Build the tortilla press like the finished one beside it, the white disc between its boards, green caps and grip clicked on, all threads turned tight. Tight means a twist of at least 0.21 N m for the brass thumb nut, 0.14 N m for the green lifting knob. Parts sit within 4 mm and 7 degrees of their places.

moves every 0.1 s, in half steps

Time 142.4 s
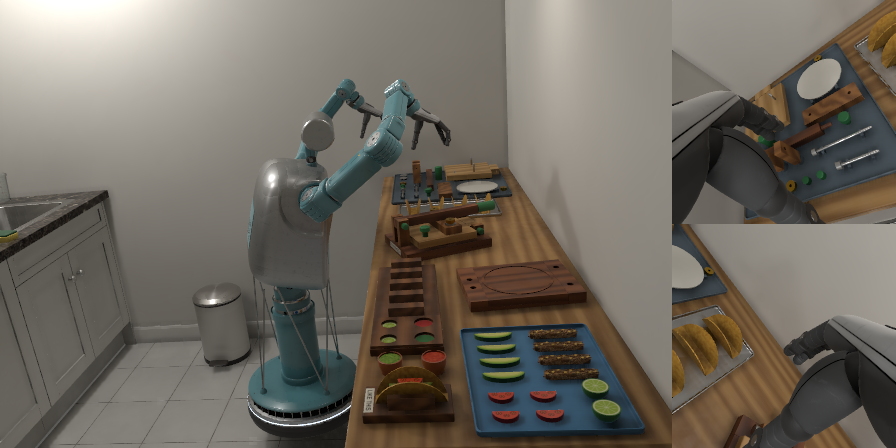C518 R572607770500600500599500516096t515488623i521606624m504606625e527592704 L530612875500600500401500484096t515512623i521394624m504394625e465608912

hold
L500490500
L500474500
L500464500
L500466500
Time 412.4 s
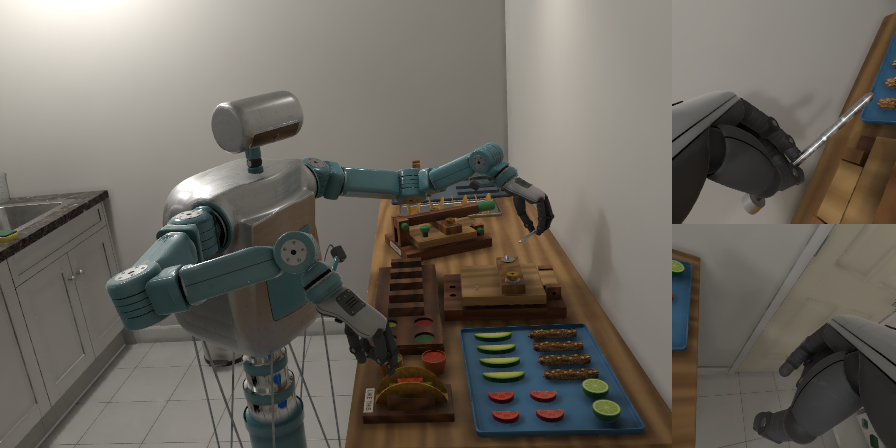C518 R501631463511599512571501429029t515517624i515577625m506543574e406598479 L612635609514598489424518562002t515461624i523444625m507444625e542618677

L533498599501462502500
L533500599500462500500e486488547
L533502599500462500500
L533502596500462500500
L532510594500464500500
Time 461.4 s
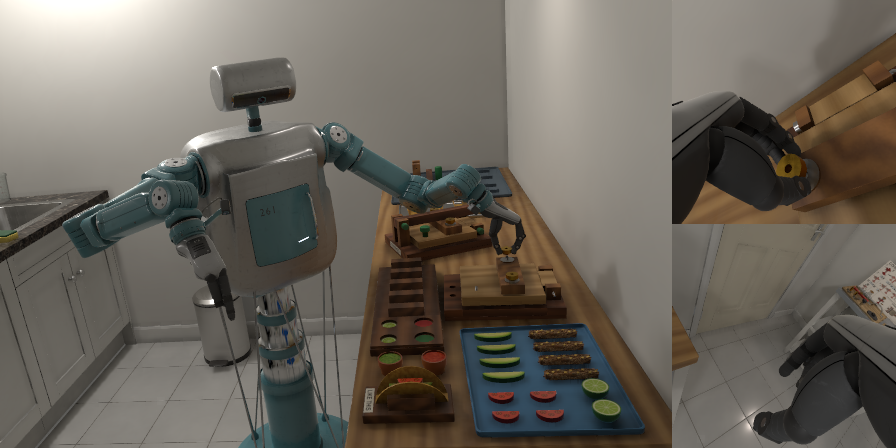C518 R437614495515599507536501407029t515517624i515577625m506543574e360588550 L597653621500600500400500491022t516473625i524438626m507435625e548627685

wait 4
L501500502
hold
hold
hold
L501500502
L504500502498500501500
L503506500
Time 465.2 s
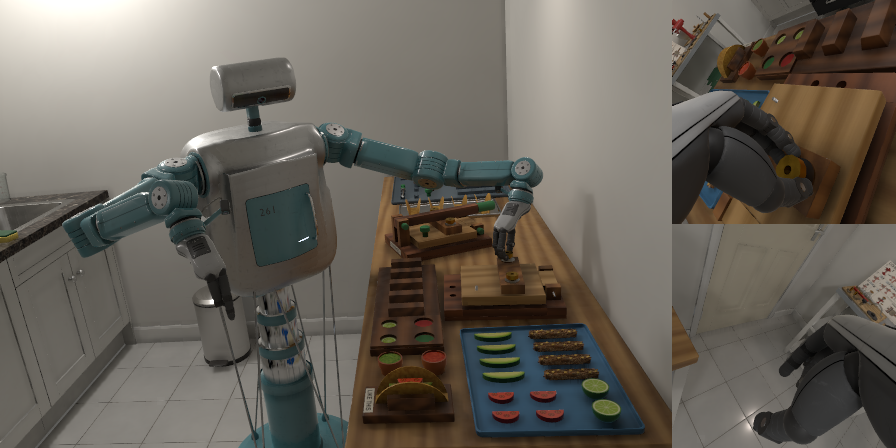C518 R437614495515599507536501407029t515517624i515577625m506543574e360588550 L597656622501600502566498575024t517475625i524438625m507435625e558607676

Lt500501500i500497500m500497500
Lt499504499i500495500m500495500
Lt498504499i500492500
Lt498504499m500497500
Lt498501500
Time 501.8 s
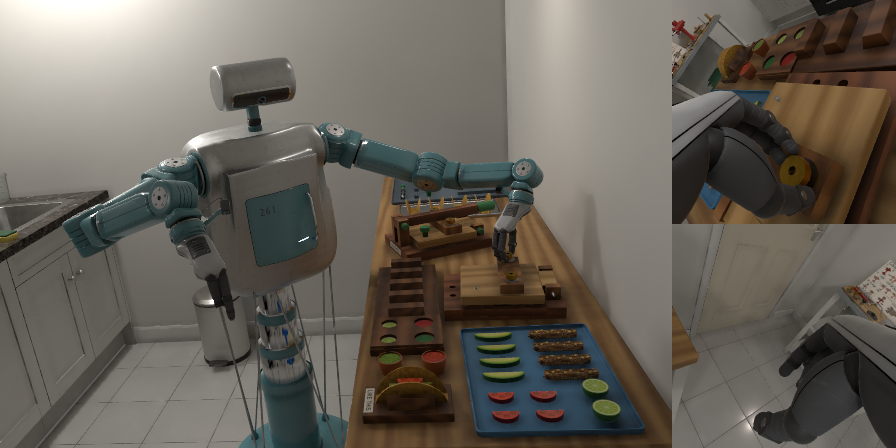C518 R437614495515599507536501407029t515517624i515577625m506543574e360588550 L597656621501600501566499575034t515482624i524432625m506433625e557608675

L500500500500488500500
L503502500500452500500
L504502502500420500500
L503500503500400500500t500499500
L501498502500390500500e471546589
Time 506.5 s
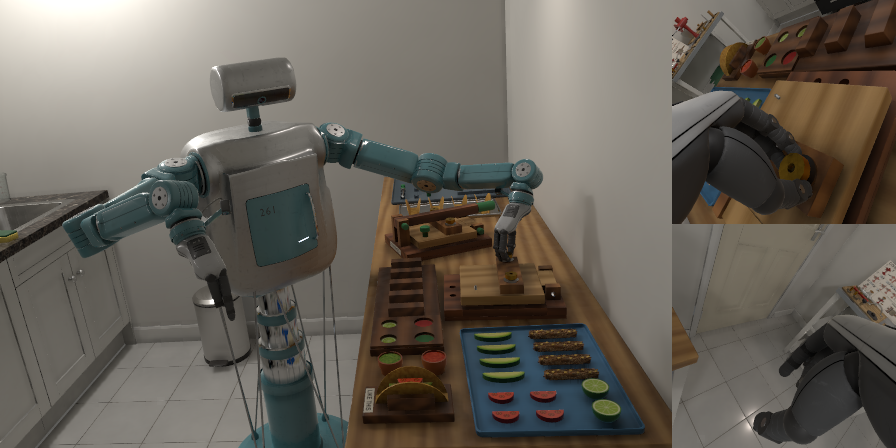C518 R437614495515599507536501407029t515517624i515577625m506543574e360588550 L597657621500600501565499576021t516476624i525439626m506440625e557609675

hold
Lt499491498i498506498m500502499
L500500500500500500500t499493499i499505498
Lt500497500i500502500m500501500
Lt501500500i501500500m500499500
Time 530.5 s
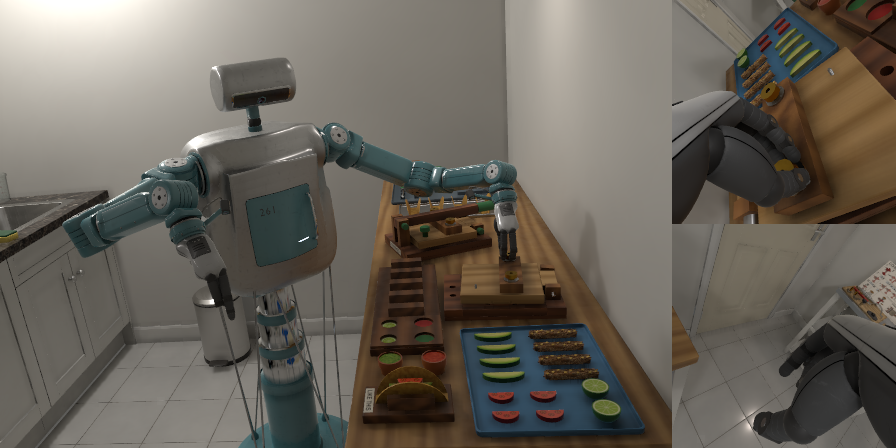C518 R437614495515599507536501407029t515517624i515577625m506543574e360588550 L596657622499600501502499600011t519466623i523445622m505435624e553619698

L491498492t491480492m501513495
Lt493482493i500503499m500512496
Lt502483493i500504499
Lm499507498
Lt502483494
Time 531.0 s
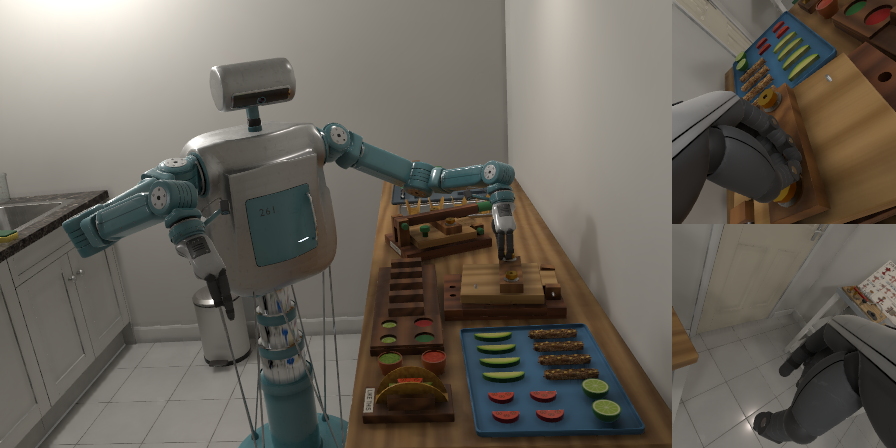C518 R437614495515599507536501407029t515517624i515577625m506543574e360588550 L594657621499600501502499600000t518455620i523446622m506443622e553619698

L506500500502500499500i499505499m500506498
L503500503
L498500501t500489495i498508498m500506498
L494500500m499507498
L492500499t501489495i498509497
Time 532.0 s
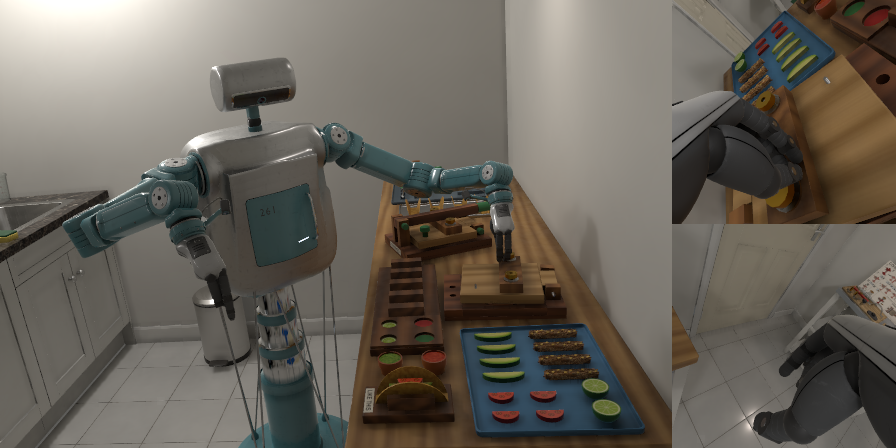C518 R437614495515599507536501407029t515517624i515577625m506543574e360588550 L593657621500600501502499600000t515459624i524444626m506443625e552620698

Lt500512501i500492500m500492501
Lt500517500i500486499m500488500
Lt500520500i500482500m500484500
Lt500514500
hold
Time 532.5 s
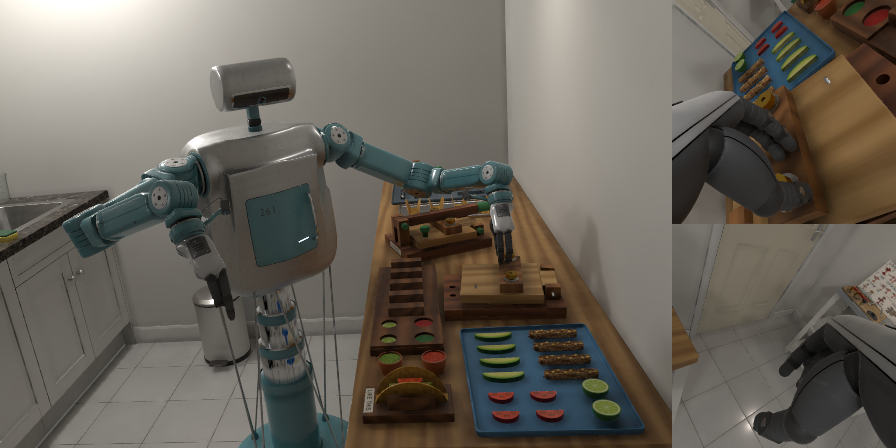C518 R437614495515599507536501407029t515517624i515577625m506543574e360588550 L593657621500600501502499600038t515479624i524427625m506427625e552620698

hold
hold
hold
hold
L500478500
L500452500
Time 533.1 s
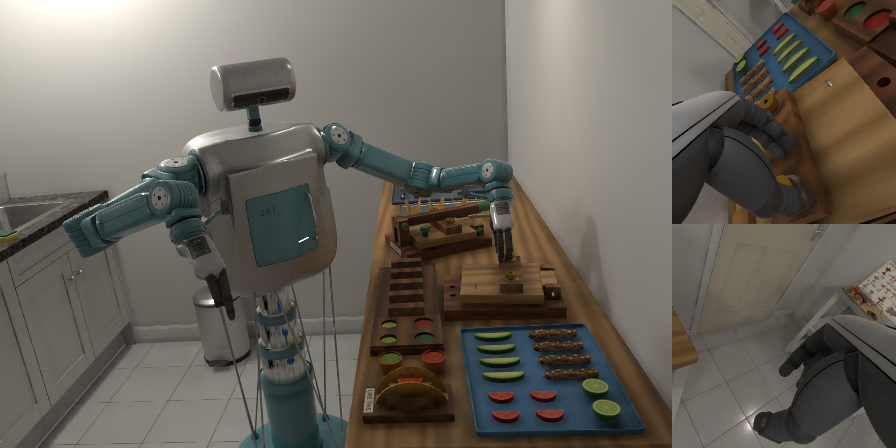C518 R437614495515599507536501407029t515517624i515577625m506543574e360588550 L593653621500600501502499600040t515481624i524425625m506425625e553619698

L500428500
L498418501
L500428500
L500448500
L499474498
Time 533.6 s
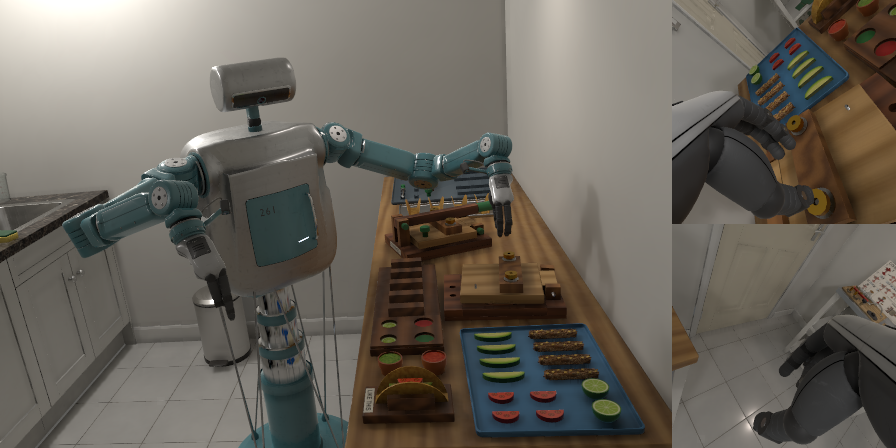C518 R437614495515599507536501407029t515517624i515577625m506543574e360588550 L593636621500600501502499600040t515481624i524425625m506425625e556613697

L500492500
hold
hold
L500500500 B499502503
B495507510
B491514520
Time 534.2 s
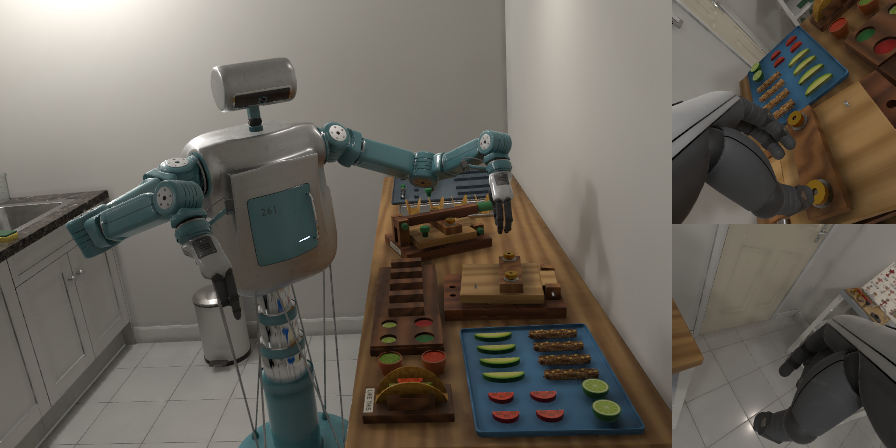C518 R441615497515599507538501407029t515517624i515577625m506543574e362588550 L594636626500600502500498600040t515481624i524425625m506425625e556612700

B486521531
B481528542
B477534551
B473539558
B470543564
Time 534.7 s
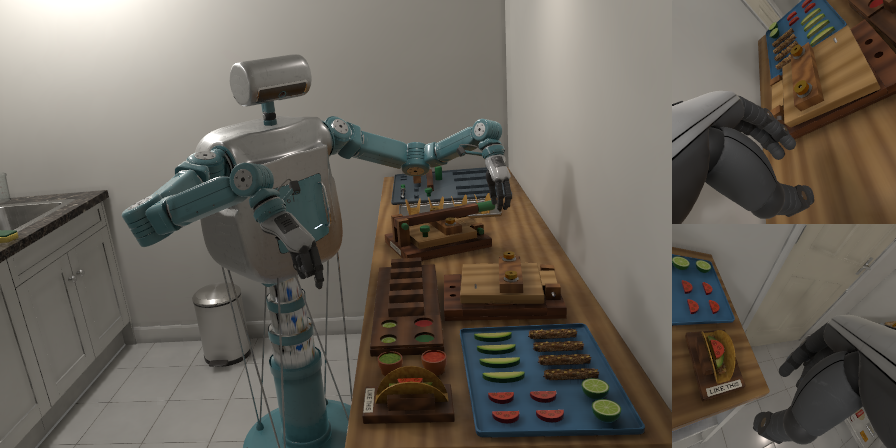C518 R479615522513599510554501416029t515517624i515577625m506543574e388588559 L606636678499600501481499598040t515481624i524425625m506425625e555612739

B467546570
B465548574
B464549576
B464550577
B464550576
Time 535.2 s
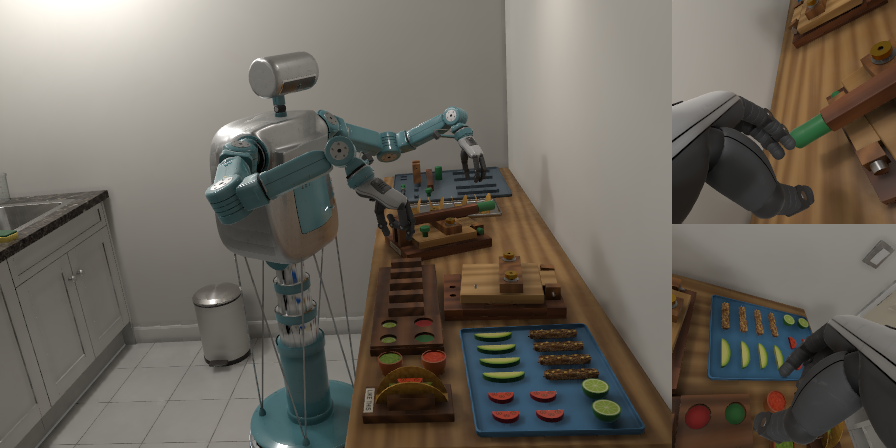C518 R526614575510599513576501435029t515517624i515577625m506543574e428588583 L602636760499600501454499589040t515481624i524425625m506425625e536612803

B465548574
B467545570
B470542564
B474538557
B477532550
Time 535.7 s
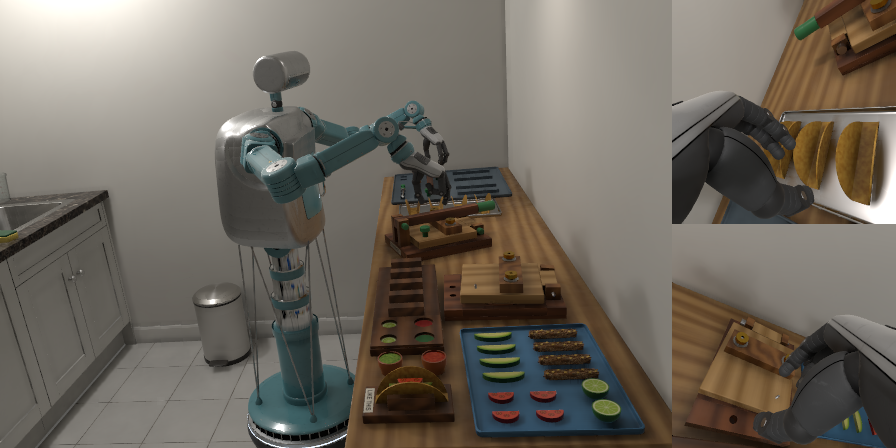C518 R553614629506599515590501456029t515517624i515577625m506543574e457588614 L581636828499600500433499574040t515481624i524425625m506425625e505612855

B482527541
B487521531
B491513520
B496506509
hold
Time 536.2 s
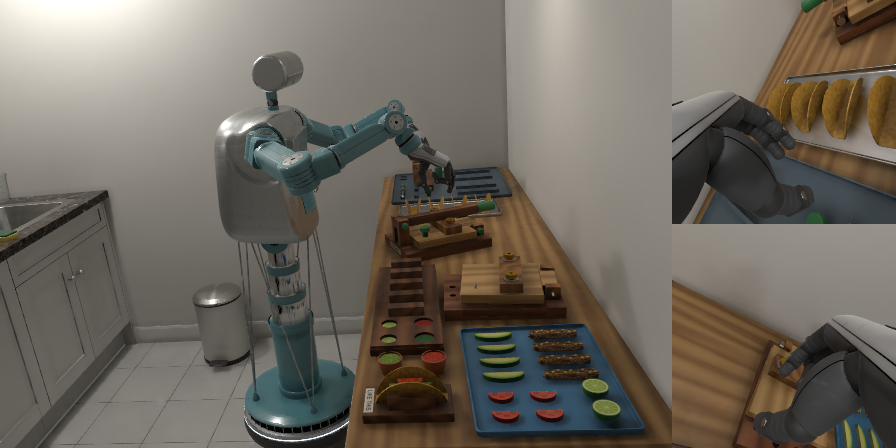C518 R558614649505599515593501464029t515517624i515577625m506543574e466588628 L569636849499600500427499568040t515481624i524425625m506425625e488612873

hold
hold
hold
hold
hold
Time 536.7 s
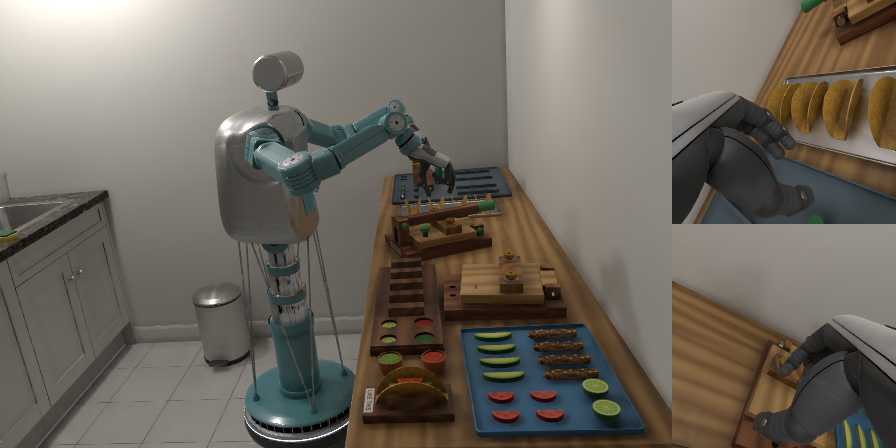C518 R559614648505599516593501464029t515517624i515577625m506543574e466588628 L570636849499600501427499568040t515481624i524425625m506425625e489612873

L507516508500490500500t500501500i500499500m500499500
L513536518500478500500t500502500i500498500m500498500
L521556530500464500500
L526570536499454498500
L527578540500450497500
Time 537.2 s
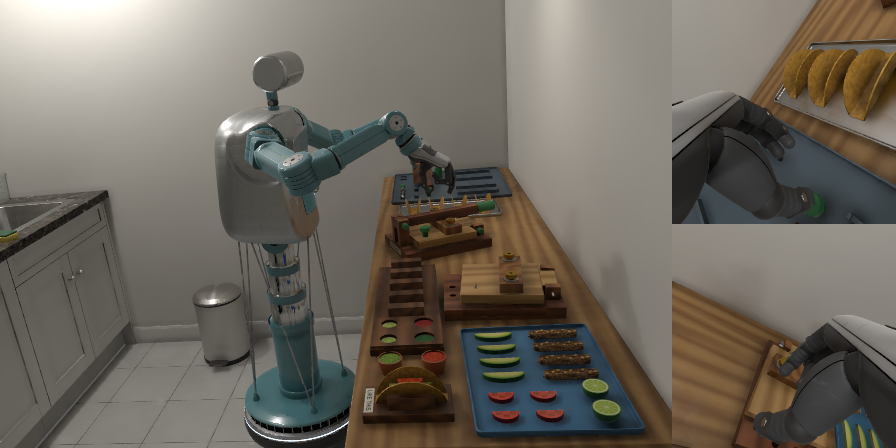C518 R559614649505599516593501464029t515517624i515577625m506543574e466588628 L574649855499600500411499545044t515483624i524424625m506424625e486616872

L528580542502448499500
L529578539502452499500
L522574531500460497500
L513558518500476497500
L504540507
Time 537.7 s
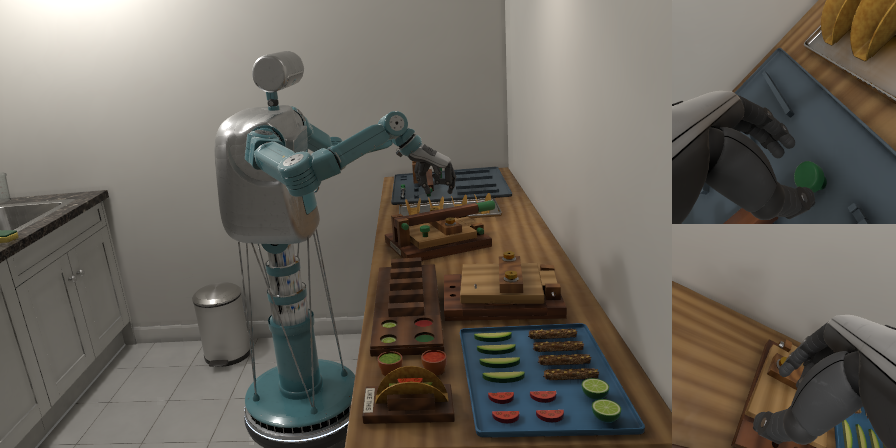C518 R559614649505599516593501464029t515517624i515577625m506543574e466588628 L580667863500600500401500513044t515483624i524424625m506423625e485623868

L501522502
hold
hold
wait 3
L502498499
hold
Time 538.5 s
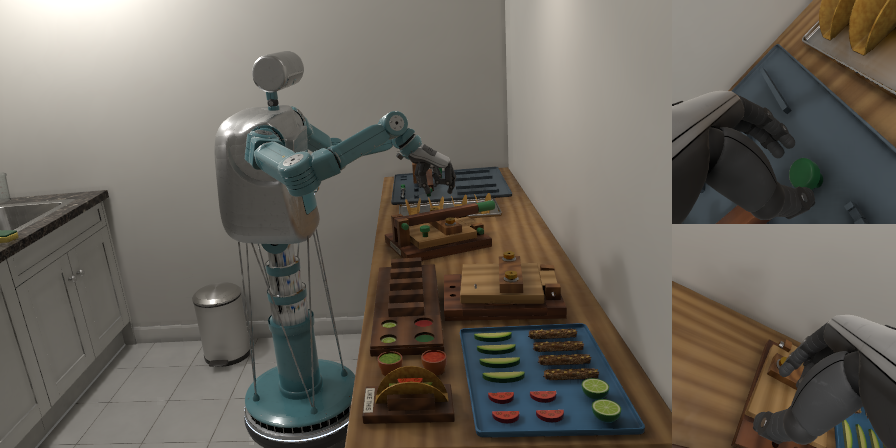C518 R559614649505599516593501464029t515517624i515577625m506543574e466588628 L580669863500600500401500513044t515483624i524424625m506423625e485624867

hold
hold
L497514500
L497528500
L497534500
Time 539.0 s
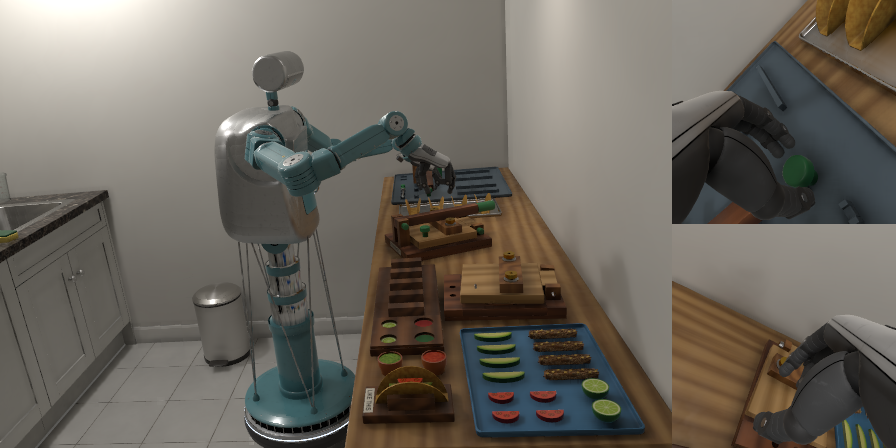C518 R559614649505599516593501464029t515517624i515577625m506543574e466588628 L580672863500600500401500513044t515483624i524424625m506423625e484625867

L499528498501498502500
L499518498
L500506500500500500500
hold
hold
Lt500497500i500503500m500503500
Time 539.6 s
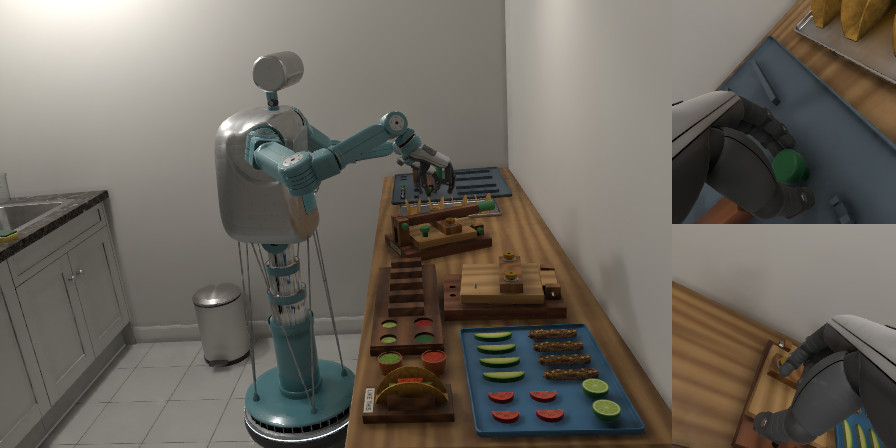C518 R559614649505599516593501464029t515517624i515577625m506543574e466588628 L580675863500600500401500513044t515483624i524424625m506423625e484626866

Lt500495500i500505500m500505500
Lt500495500i500505500m500505500
Lt500496500i500505500m500505500
Lt500496500i500505500m500505500
Li500505500m500505500
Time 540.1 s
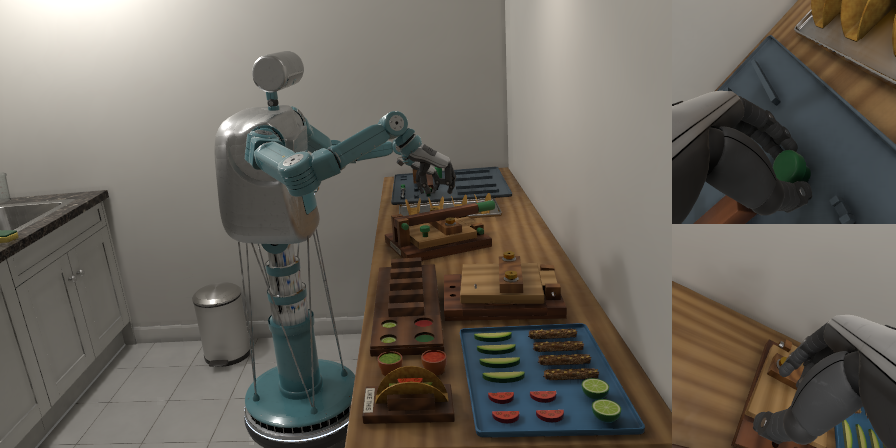C518 R559614649505599516593501464029t515517624i515577625m506543574e466588628 L580675863500600500401500513030t515476624i524431625m506431626e484626866

Lt500496500i500505500m500505500
Lt500496500i500505500m500503500
Lt500501500i500505500m500500499
Lt500497499i500501499m500502499
Lt501492498i500503499m500505498
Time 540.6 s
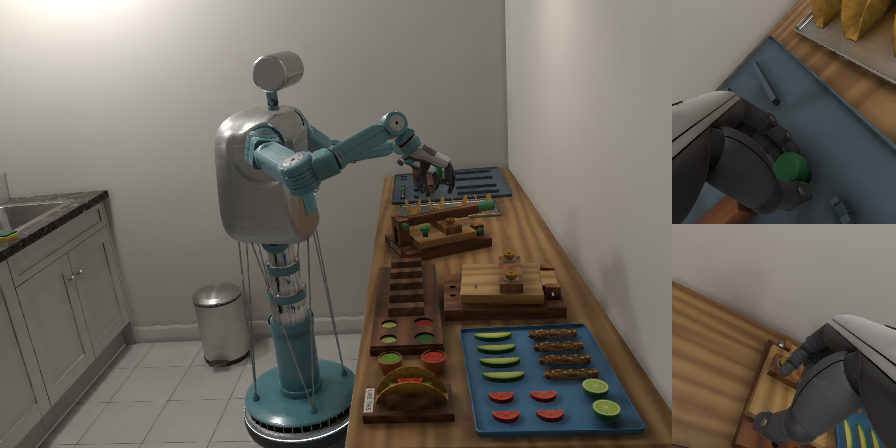C518 R559614649505599516593501464029t515517624i515577625m506543574e466588628 L580675863500600500401500513027t515477624i524435625m506433625e484626866

Lt501489498
Lt501491498
Li499504499
Lm500505499
hold
hold
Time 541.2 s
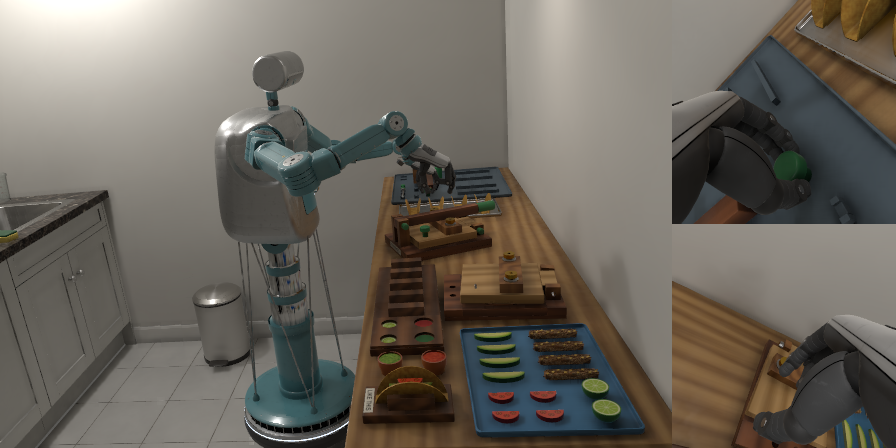C518 R559614649505599516593501464029t515517624i515577625m506543574e466588628 L580675863500600500401500513025t515475624i524435625m507434625e484626866

L500478500t501491498
L500454500t501490498
L500426500i499505499
L500410500m500506498
L502398499
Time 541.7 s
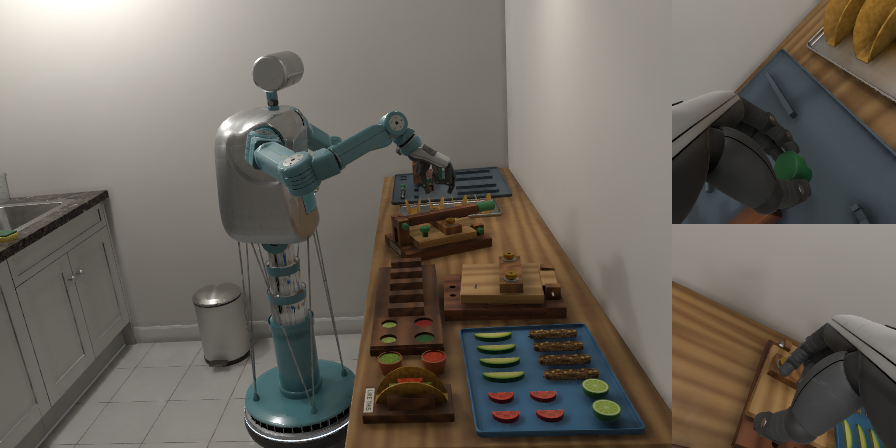C518 R559614649505599516593501464029t515517624i515577625m506543574e466588628 L580661863500600500401500513025t515475624i524435626m507434626e485622869

L500398500
L500400500t501489498
L500408500
L500430500
L500454500i499505498
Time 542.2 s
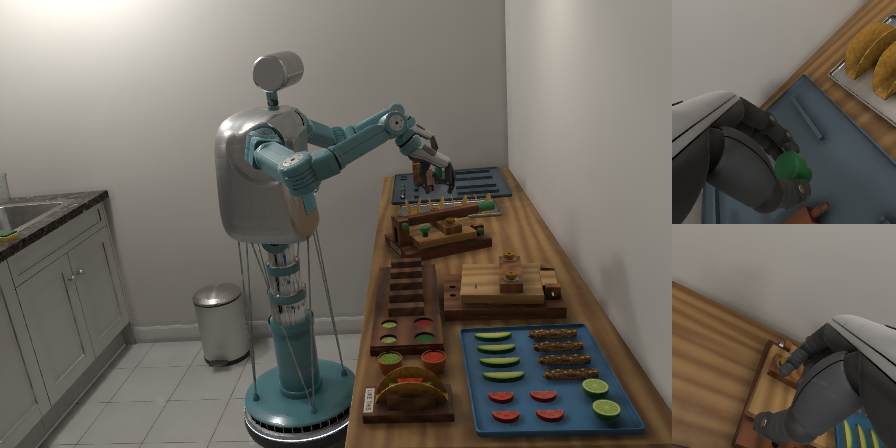C518 R559614648505599516593501464029t515517624i515577625m506543574e466588628 L579637863500600500401500513025t515475624i524435626m507434626e489613872

L500478500t501488497m499506497
hold
L500500500
hold
hold
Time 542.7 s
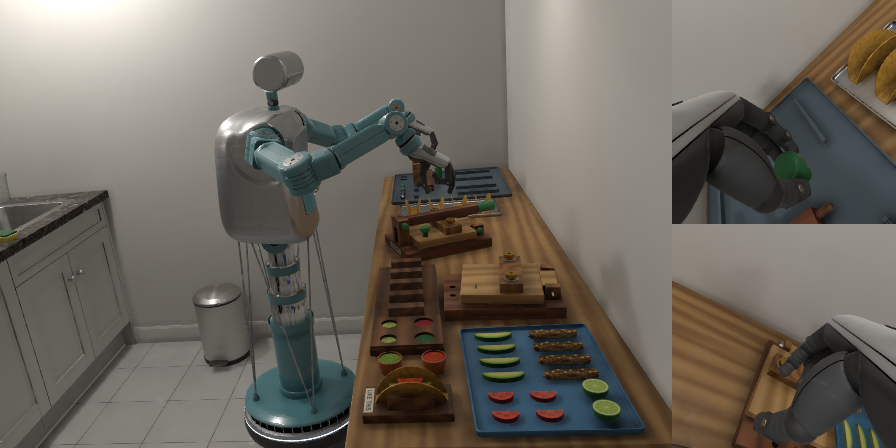C518 R559614649505599516593501464029t515517624i515577625m506543574e466588628 L579634863500600500401500513025t516475624i524435625m506434625e490612872

B502496497
B504490492
B507483485
B509477479
B512470474
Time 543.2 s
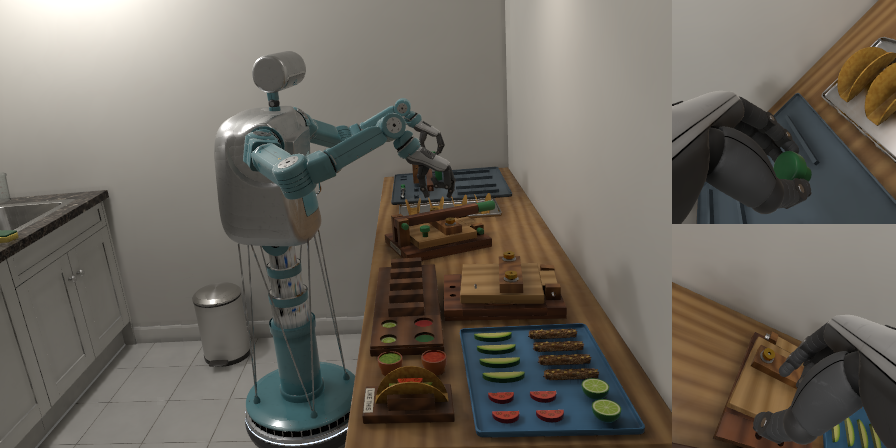C518 R556614636506599515592501460029t515517624i515577625m506543574e463588620 L586634850500600500401500517025t516475624i524435625m506434625e496612862

B514464470
B516459465
B518454460
B519449456
B521444453
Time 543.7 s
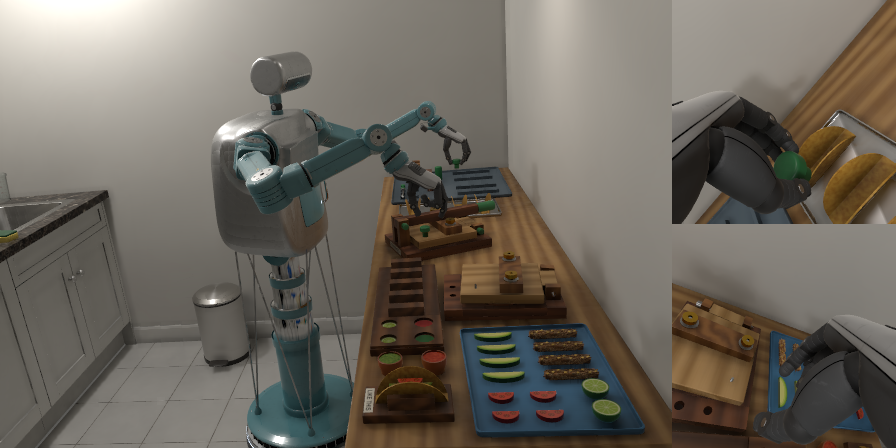C518 R543614595508599514585501447029t515517624i515577625m506543574e448588591 L603634801500600500405500531025t516475624i524435625m506434625e516612827

B522441450
B522438447
B523436445
Lt500489497 B524435444
B524435444
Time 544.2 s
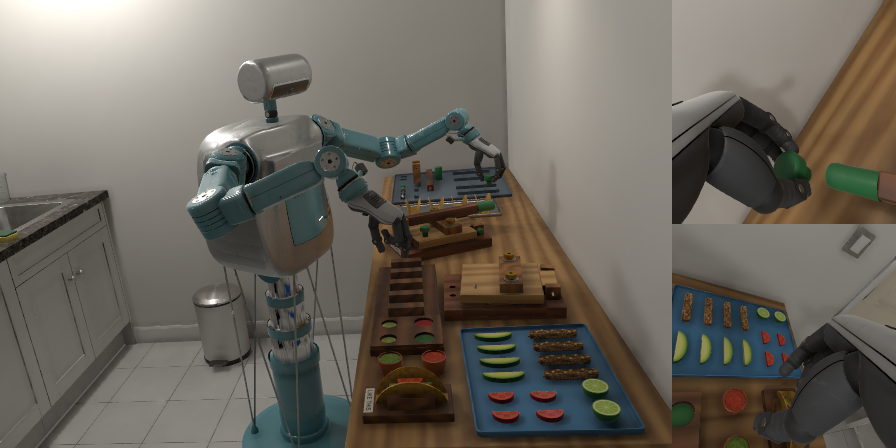C518 R513614538511599512572501431029t515517624i515577625m506543574e420588554 L615634728500600500413500550025t515475624i524435625m506434625e535612771

B524435444
B523435445
B523437446
B522439448
B521442450
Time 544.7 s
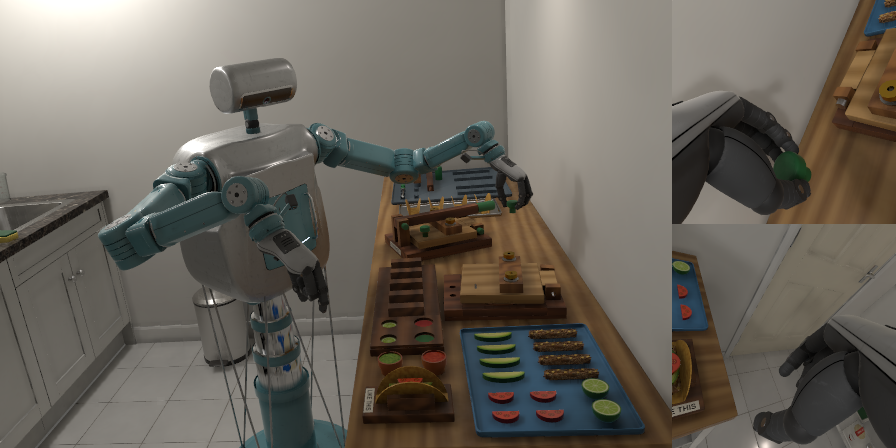C518 R472614488513599510556501417029t515517624i515577625m506543574e384588524 L611634652500600501426499567025t515475624i523435625m506434625e542612711

B520446454
B519450457
B517455461
B515461466
B513466471
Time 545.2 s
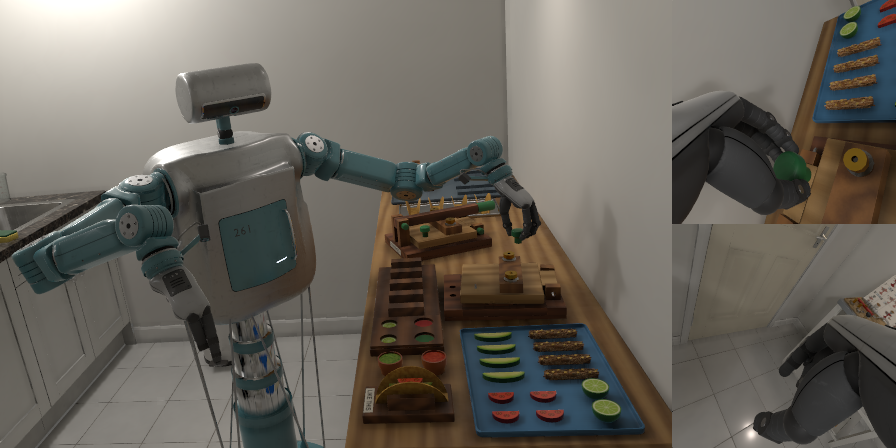C518 R433615456515599508542501409029t515517624i515577625m506543574e353588506 L597634596500600501437499578025t515475624i523435625m506434625e539612666

B511472476
B509479481
B506486487
B504492493
hold
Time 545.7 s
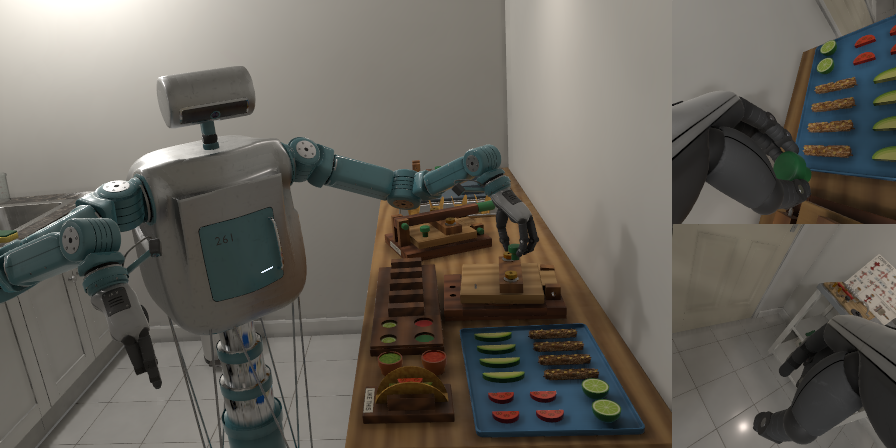C518 R417614446515599507536501407029t515517624i515577625m506543574e340588500 L589634575500600501443500582025t515475624i523435625m506434625e536612647

hold
hold
hold
hold
hold
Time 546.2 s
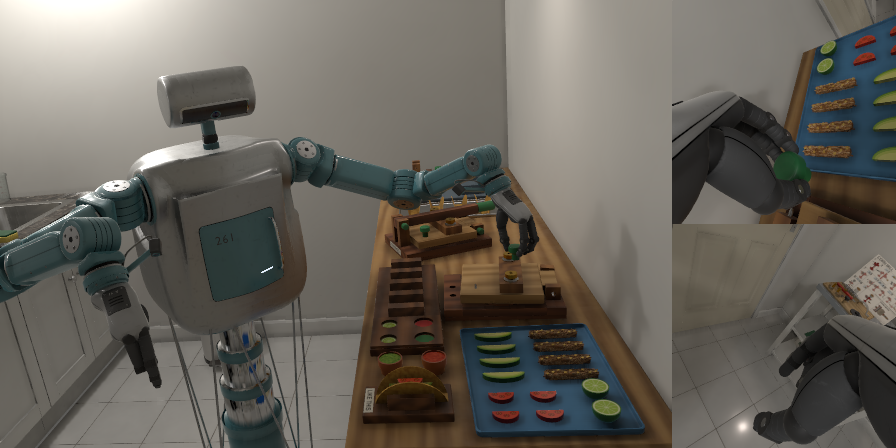C518 R417614446515599507536501407029t515517624i515577625m506543574e340588500 L590634575500600500443500582025t515475624i523435625m506434625e536612648

hold
L494506508500486500500
L483514517500472500500
L474522528500458500500
L471526534500446500500
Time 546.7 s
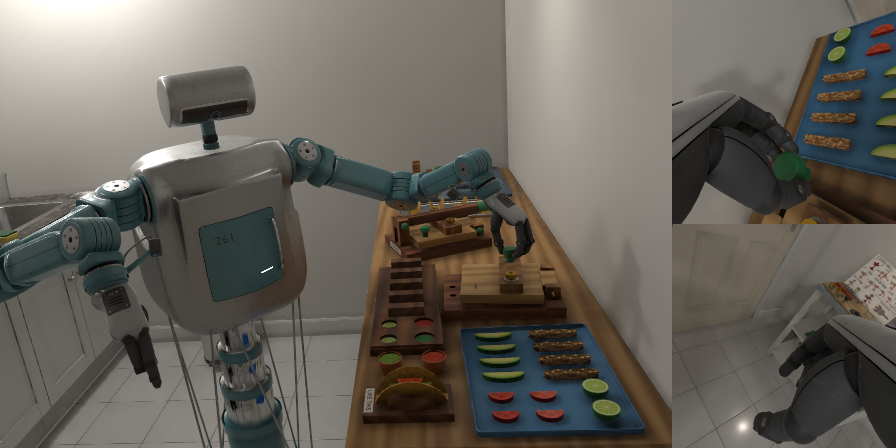C518 R417614446515599507536501407029t515517624i515577625m506543574e340588500 L587637578500600500428500570025t515475624i523435625m506434625e534614653

L468528536500440500500
L465530539500436500500
L465532539500436503500
L465532539500436503500
L464530537500436500500
